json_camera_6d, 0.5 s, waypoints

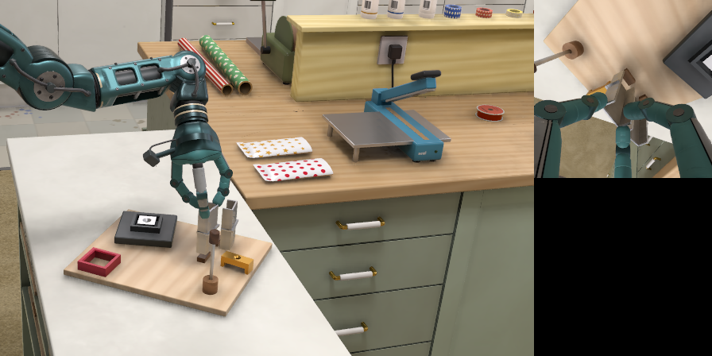R -117 48 1634, 10 92 38, -12 -37 92, 29, tips 0 -29 152, 9 5 145, -25 15 152. Base. Camera 877, 9 -90 -43
{"arm": {"position": [-0.117, 0.048, 1.634], "rotation": [-0.987, 0.141, -0.072, -0.119, -0.368, 0.922], "gripper": 0.029, "thumb": [0.000, -0.029, 0.152], "index": [0.009, 0.005, 0.145], "middle": [-0.025, 0.015, 0.152]}, "base": [0.000, 0.000, 0.000]}

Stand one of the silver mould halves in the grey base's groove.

{"arm": {"position": [-0.106, 0.037, 1.624], "rotation": [-0.897, -0.074, 0.435, 0.423, -0.423, 0.801], "gripper": 0.014, "thumb": [0.000, -0.014, 0.147], "index": [0.008, 0.005, 0.145], "middle": [-0.008, 0.004, 0.144]}, "base": [0.000, 0.000, 0.000]}
